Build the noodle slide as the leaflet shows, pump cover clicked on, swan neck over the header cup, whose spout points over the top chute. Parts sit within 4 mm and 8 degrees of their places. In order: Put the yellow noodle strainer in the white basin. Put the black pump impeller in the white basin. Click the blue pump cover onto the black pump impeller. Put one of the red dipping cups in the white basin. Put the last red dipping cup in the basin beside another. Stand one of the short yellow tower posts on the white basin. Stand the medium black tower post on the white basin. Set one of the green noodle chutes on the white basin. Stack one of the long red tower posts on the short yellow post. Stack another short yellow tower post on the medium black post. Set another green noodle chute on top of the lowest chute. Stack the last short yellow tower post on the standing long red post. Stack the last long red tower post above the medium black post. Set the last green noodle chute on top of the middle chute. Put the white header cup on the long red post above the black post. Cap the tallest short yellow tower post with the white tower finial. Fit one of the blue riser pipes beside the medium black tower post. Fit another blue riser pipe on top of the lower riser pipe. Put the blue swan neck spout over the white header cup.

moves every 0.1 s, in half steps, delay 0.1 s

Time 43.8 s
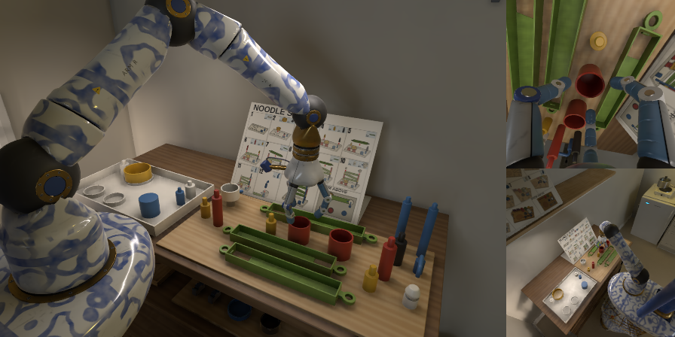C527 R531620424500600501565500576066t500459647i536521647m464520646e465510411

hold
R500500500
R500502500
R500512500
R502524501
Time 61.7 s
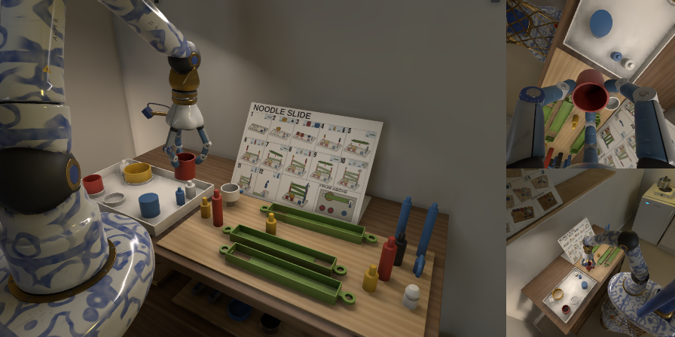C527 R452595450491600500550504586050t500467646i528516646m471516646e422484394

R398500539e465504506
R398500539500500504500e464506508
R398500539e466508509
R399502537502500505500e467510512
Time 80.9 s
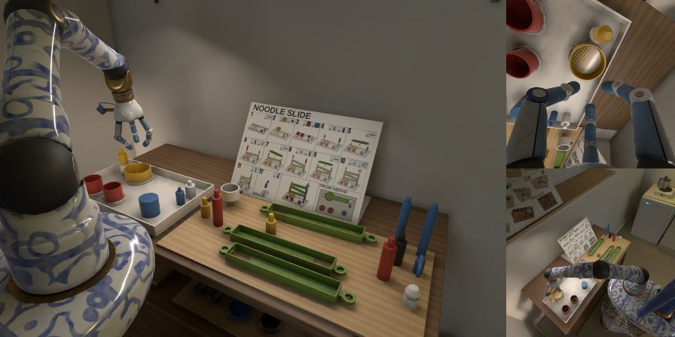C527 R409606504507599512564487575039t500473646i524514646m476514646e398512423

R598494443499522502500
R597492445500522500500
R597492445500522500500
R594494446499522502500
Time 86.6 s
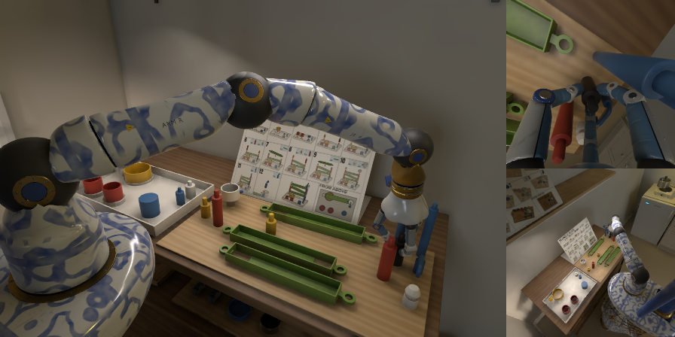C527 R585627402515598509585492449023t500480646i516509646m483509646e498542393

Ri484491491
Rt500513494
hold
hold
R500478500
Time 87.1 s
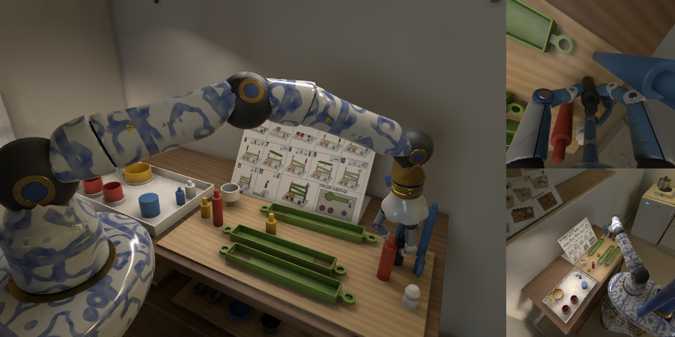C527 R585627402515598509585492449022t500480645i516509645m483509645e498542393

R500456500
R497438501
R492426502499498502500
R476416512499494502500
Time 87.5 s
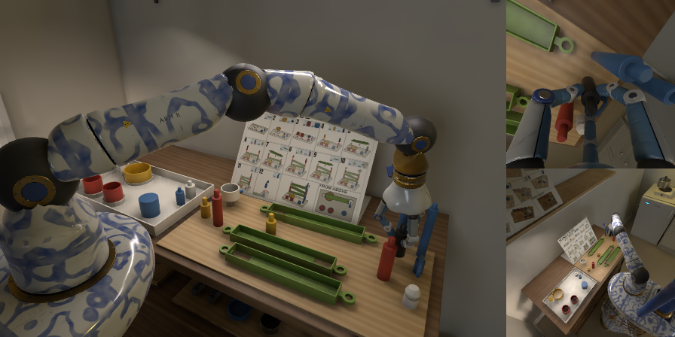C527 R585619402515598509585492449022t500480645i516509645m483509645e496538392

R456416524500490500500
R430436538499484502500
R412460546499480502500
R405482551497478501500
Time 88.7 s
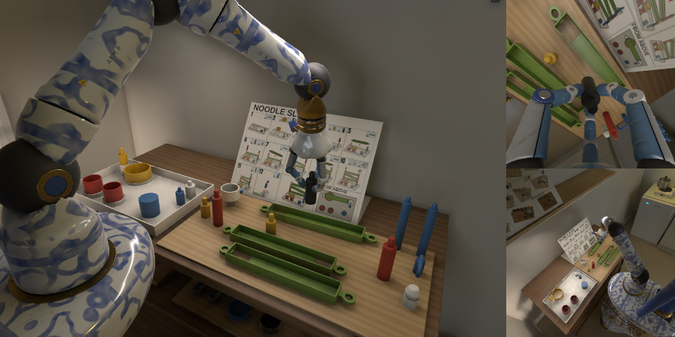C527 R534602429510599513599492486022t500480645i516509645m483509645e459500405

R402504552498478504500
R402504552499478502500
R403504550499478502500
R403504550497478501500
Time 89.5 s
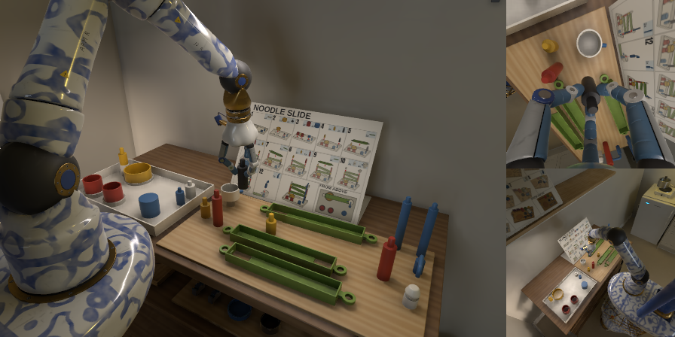C527 R492604452505599513598493519022t500481645i516509645m483509645e436492406

R403504550499478502500
R405504551499478502500
R406506550499480502500
R409510547499480502500
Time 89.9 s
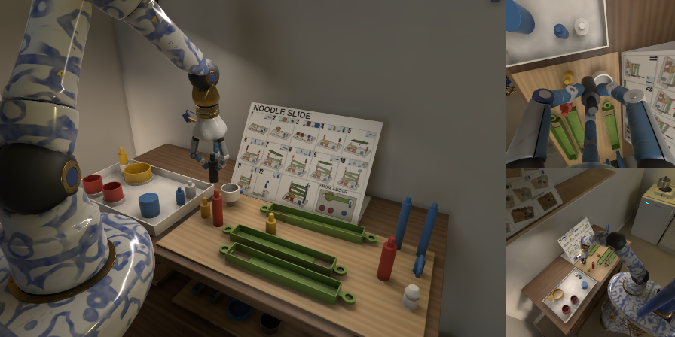C527 R471605463502599512594494535022t500481645i516509645m483509645e428492407

R417516545499482502500
R439522533499486502500
R463526519500490500500
R482516509
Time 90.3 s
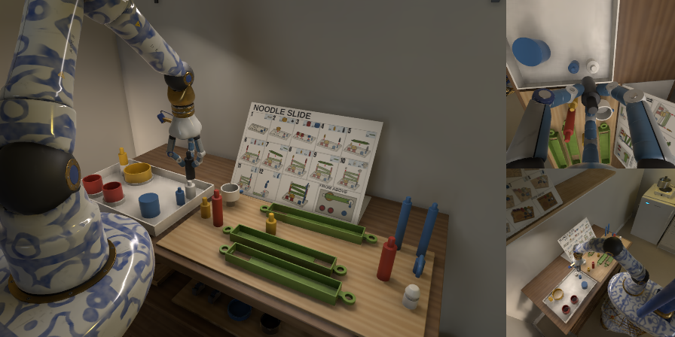C527 R454609472500599511588495547022t500481645i516509645m483509645e422495411

hold
R500500500
hold
Ri484491491m517489490
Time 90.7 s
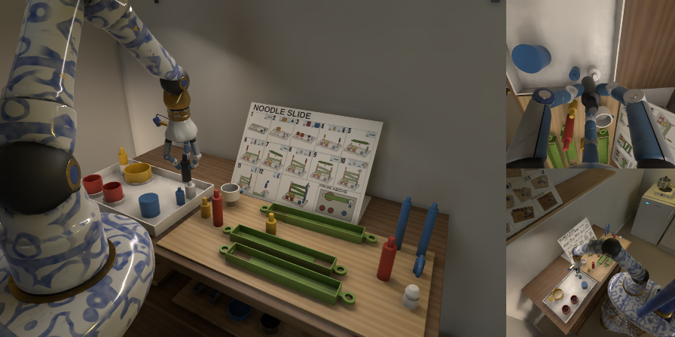C527 R452611473500599512587494548022t500481645i516509645m483509645e421496412

hold
R502498505
R503500515502500501500
R503502520
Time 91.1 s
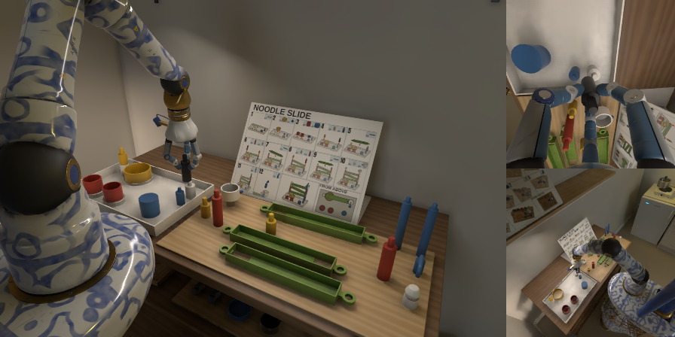C527 R452611474500599512587494548022t500481645i516509645m483509645e421496412

R504504518
R502506513
R502508505
R501508503
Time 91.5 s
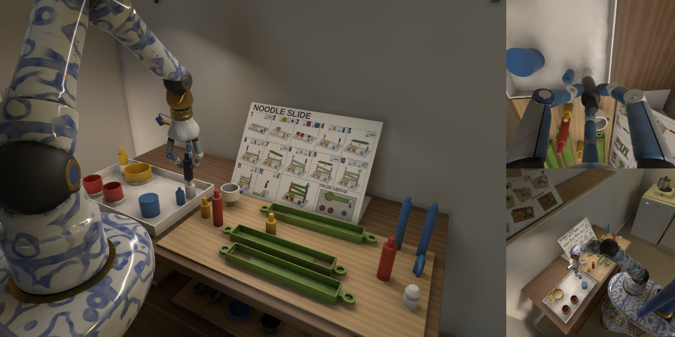C527 R452612478499599512587495548022t500481645i516509645m483509645e422498415

R502510501
R500514500
R500518500
R500516500
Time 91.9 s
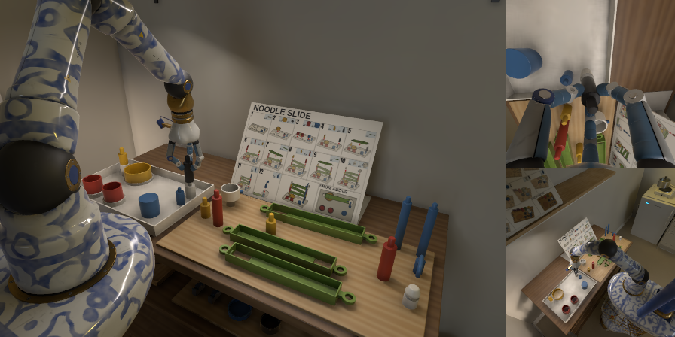C527 R453614478500599512587494548022t500481645i516509645m483509645e422499416

hold
hold
hold
R500506500
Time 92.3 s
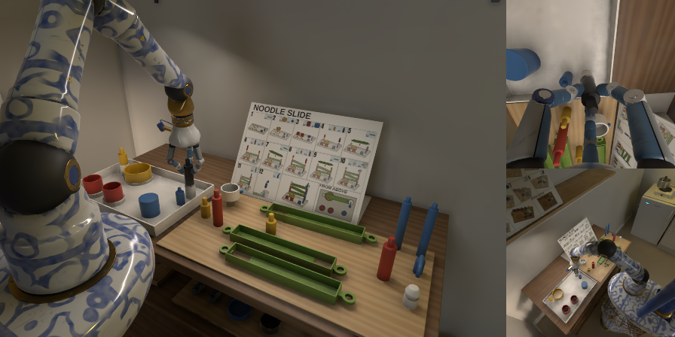C527 R453616478500599512587494548022t500481645i516509645m483509645e422500417

R500510500t500511495i488493494m513492493
Rt500504498i496497498m505497498
Rt500499500i501500500m499500500
Rt500499500i501501500m499501500
Rt500498500i501501500m499501500
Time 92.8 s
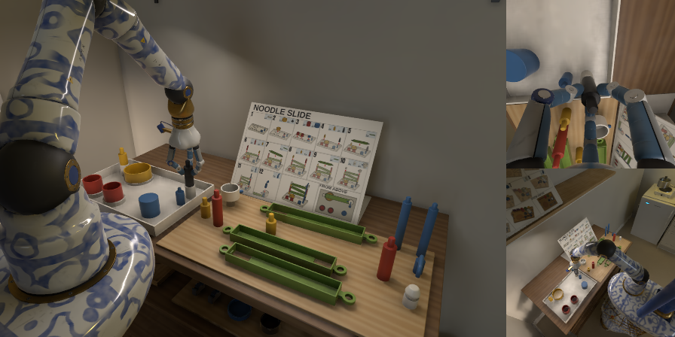C527 R452618478500599512587494548027t500478646i518510646m481510646e423501418

Rt500498500i501501500m498501500
Rt500496500i503502500m497502500
Rt500498500
Rt500498500i504502500m497502500
R501496498t500498501
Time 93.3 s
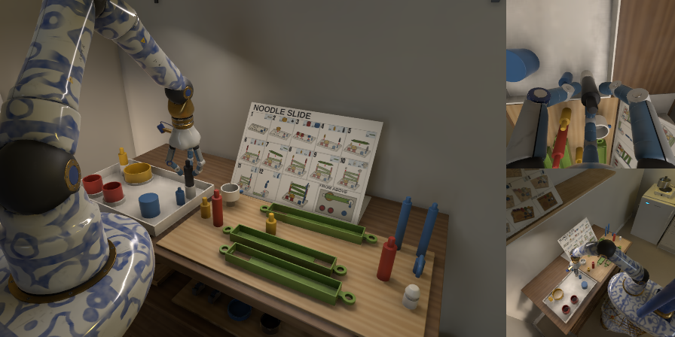C527 R452618478500599512587494548033t500475646i521512646m478512646e423501418

R501480498i502502501m498501501
R500460500t500498501i502501501m499501501
R501444498
R507442488500498500500t500497500i503502500m498502500
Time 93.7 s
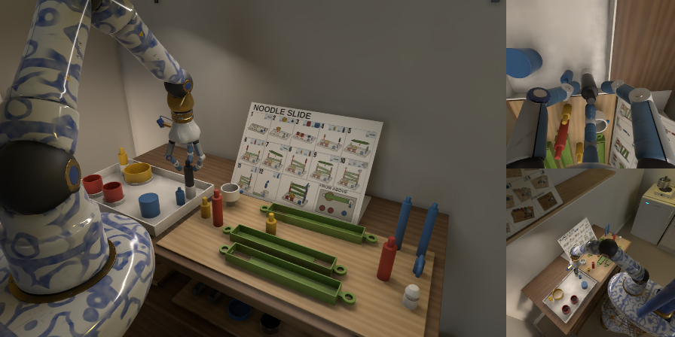C527 R453612478500599513587494548038t500473647i523513647m476513647e422499416

R528454460498492499500t500492500i507504500m493504500
R550470431496486498500t500487500i511507500m488507500e517468459
R563484416496484498500t500484500i514508500m486508500
R566494410496482498500t500488500i511506500m489506500
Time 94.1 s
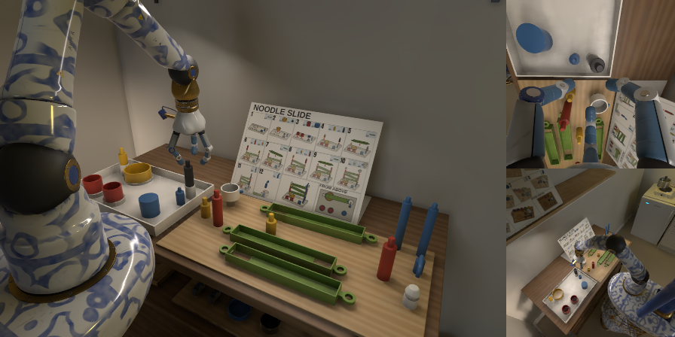C527 R462603465500599512583494556064t500459647i534520647m466520647e425490405

R566500410496482498500i507504500
R566502410496482498500m497502500
R566502410495482497500
R566502410496482495500
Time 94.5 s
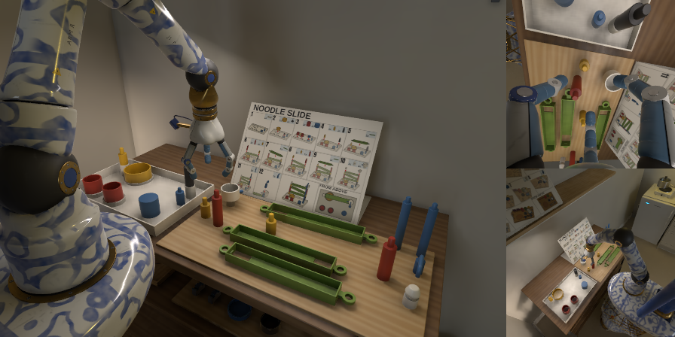C527 R476603445500600510574494567078t500453647i541523647m460523647e433486397

R566504410497482496500
R566502410497484496500
R567502409496484495500
R566502410496482495500
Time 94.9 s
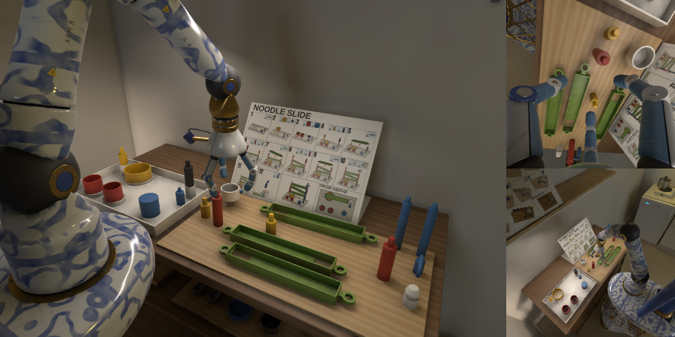C527 R490604426501600508565493576078t500453647i541523647m459523647e440484390

R563506411497482496500
R562512413497484496500
R558526420497484496500
R553544431497486496500e550522508
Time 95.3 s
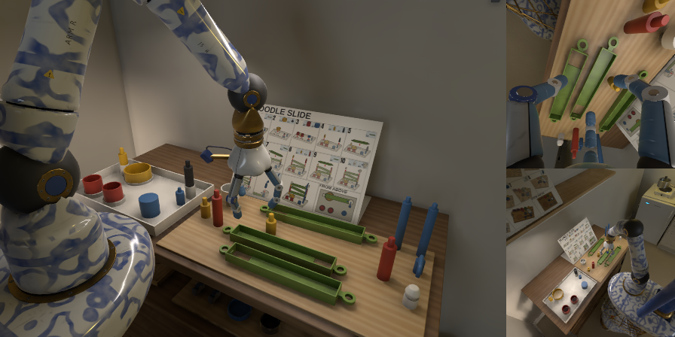C527 R503607407502600507554493584078t500453647i541523647m459523647e448485386

R539562448496490498500
R525572466498494499500
R513564480
R505550491
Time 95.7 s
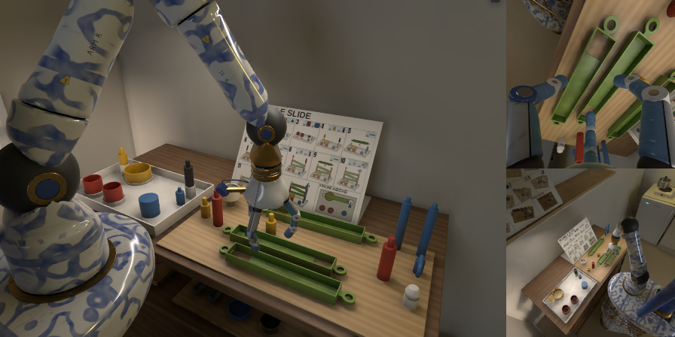C527 R509619399502600506550493586078t500453647i541523647m459523647e458491388

R501528498499500497500
hold
hold
hold
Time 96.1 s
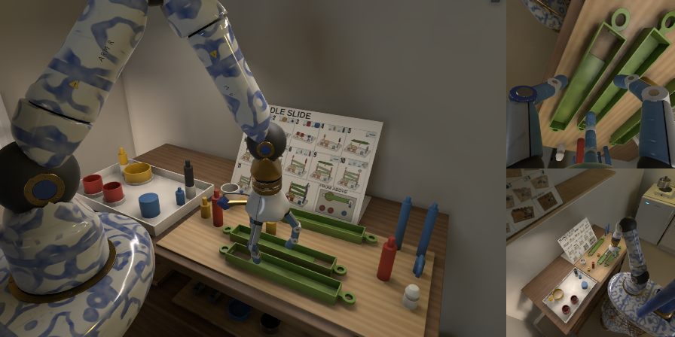C527 R509625398503600506550493587078t500453647i541523647m459523647e463494390

R501516503
R500532504
R501540503
R499540502
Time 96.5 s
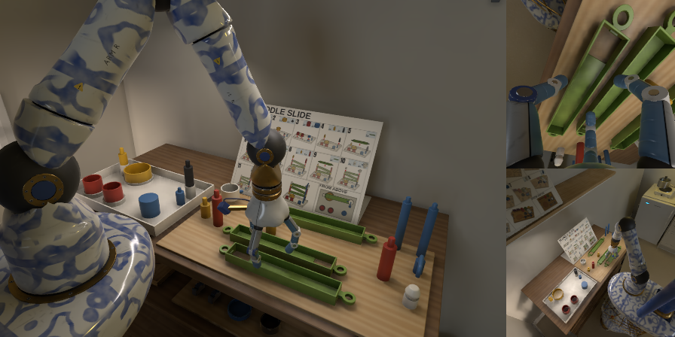C527 R510630399503600506550493587078t500453647i541523647m459523647e467497391

R500534500
R500526500
R500514500
hold
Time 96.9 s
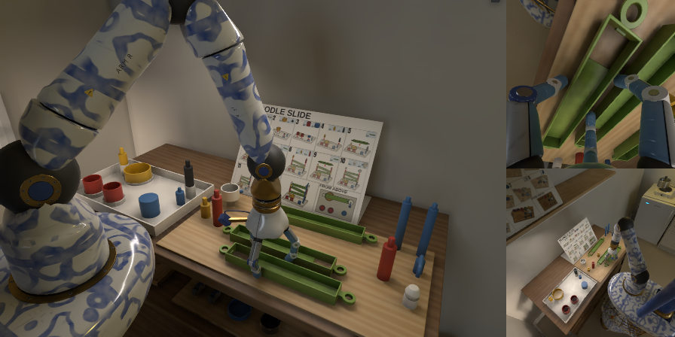C527 R510636399503600506550493587078t500453647i541523647m459523647e471501391

hold
Rt500503500i498499500m502499500
Rt500509500i493496500m507496500
Rt500512500i490494500m510494500
Rt500512500i489494500m511494500
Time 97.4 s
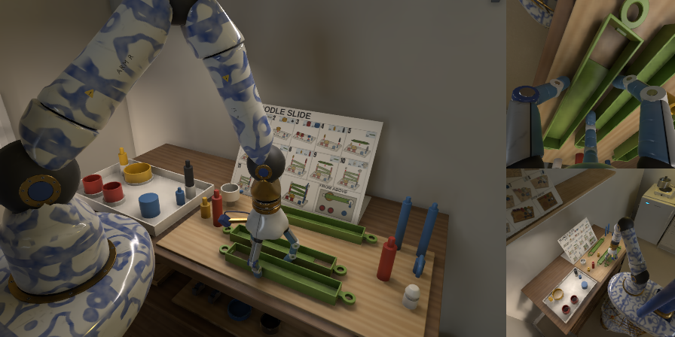C527 R510636399503600506550493587068t500459647i537521647m463521647e472500391

Rt500501499i499499499m501499499
Rt500504498i497497498m503497498
Rt500508497i493494497m507494497
Rt500510498i492493498m508493498
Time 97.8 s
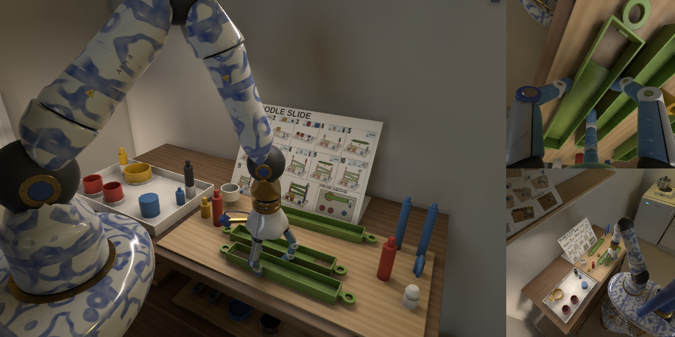C527 R510636399503600506550493587060t500461646i532520646m468520646e472500391

Rt500511498i492492498m508493498
Rm507493498
Rm506493498
Ri495493498m505493498
hold
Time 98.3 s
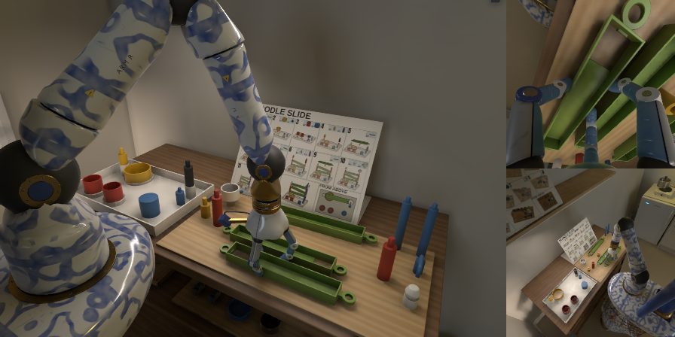C527 R510636399504600506550493587057t500461647i530519646m470519646e472500391

R500496500i495492498m504492498
R500480500
R498460499
R497440501i496492498
R495424504
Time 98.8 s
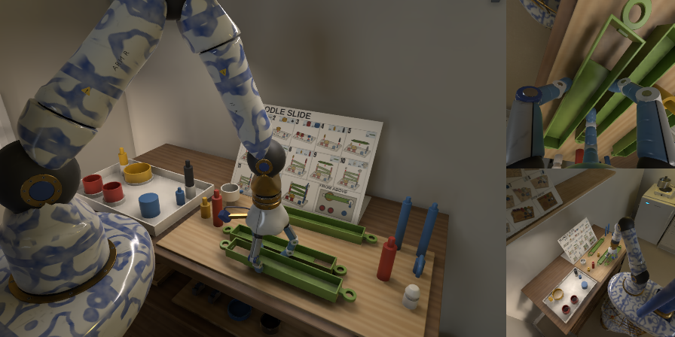C527 R509630399504600506550493587057t500461647i530518646m470518646e466496390

R483414518
R469412533i497492499m503492499
R452426552498500499500
R439446567496500498500
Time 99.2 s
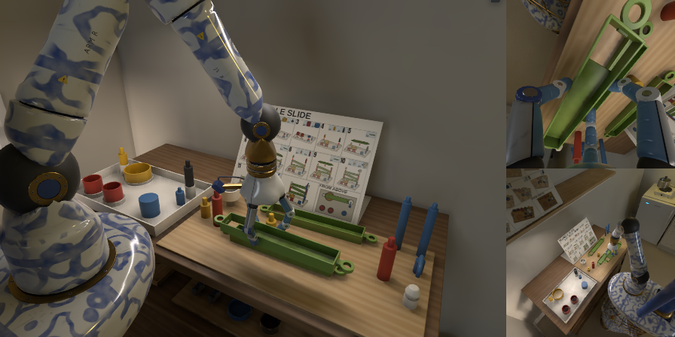C527 R505612404504600506550492586057t500461647i530518646m470518646e449486387

R430466576
R427480579497500501500e446492517
R427486579498500499500
R426488580498500499500
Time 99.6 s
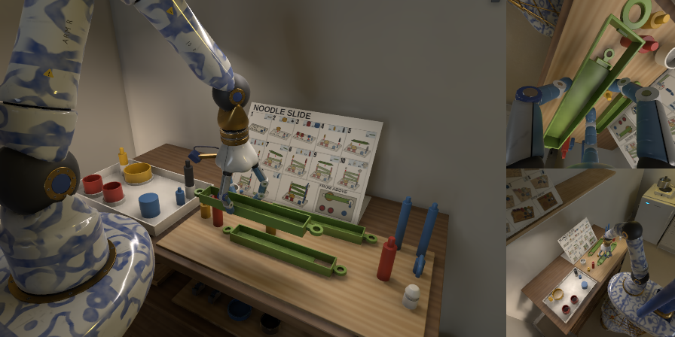C527 R492606418505600505550494586057t500461647i530518646m470518646e439484389

R427490579498500499500
R427490579498500499500
R426488580498500499500
R426488580498500499500
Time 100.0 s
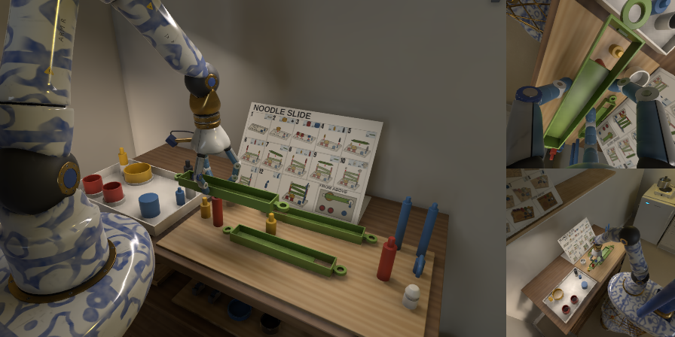C527 R476604435506600503550494586057t500461647i530518646m470518646e430484393

R426488580498500499500
R427488579498500499500
R427490579498500499500
R427490579
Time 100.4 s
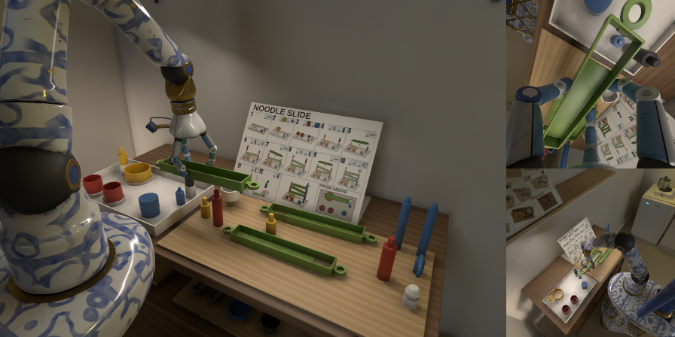C527 R458601455508600500550496586057t500461647i530518646m470518646e421488400

R426488580499500497500
R424488580e457528538
R424488580498500499500t500512497i498492499m503492498
R426490580
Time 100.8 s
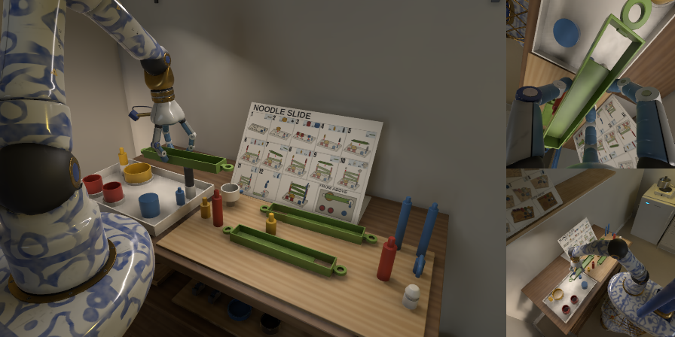C527 R442598472509600499551496586057t500461647i530518646m470518646e412494409

R429490578499500497500
R427490577
R427494577
R430504576500500500500
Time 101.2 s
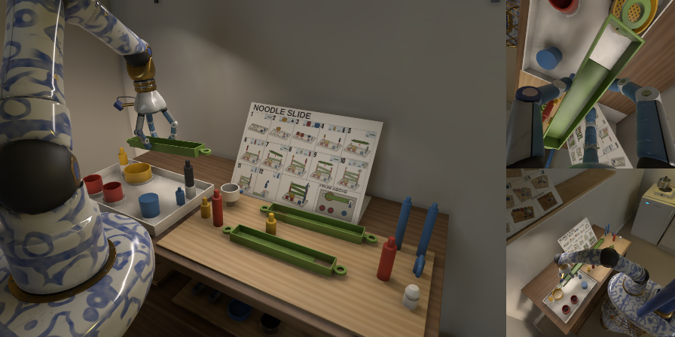C527 R426596489511599498551496586057t500460647i531518646m470518646e406503418

R438522569498500499500
R449538557
R468546535
R487544516
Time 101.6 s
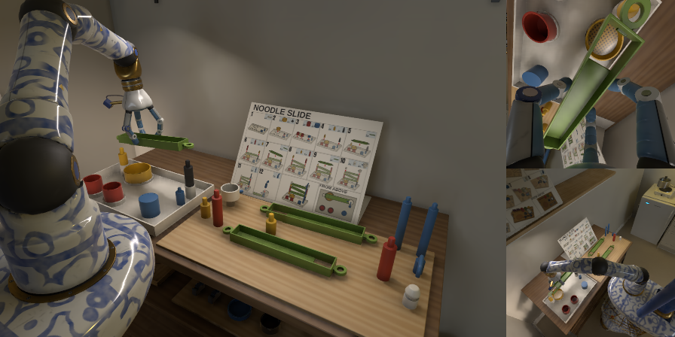C527 R413602503512599496551498586057t500460647i531518646m470518646e402517428

R497526505i491495497m508495497
hold
hold
Rt500511498i496494499m506492498
